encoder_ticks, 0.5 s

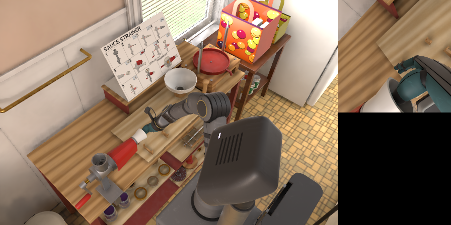R joints 46 33 26 117 52 28 11, 488 -23 131, 23 88 -41, 44 -47 -77, 81, tips 13 -11 103, 18 88 105, 3 89 105. Torso joints 554. Base. Camera -102 424 1220, 42 -47 -78, -74 -67 1
2577,2418,2342,3383,2638,2369,2176,81,13,-11,103,18,88,105,3,89,105,554,0,0,2048

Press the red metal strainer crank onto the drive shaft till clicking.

2572,2413,2348,3390,2645,2360,2177,81,13,-11,102,18,89,104,3,89,105,554,0,0,2048
